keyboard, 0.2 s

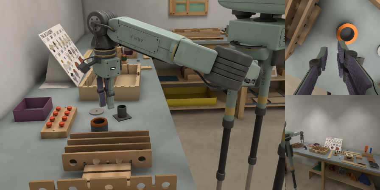R -114 333 762, -1 100 1, -59 -1 81, 19. Base. Camera 455, -1 38 93, 100 1 0

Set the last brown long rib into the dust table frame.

> d4 s48 e6
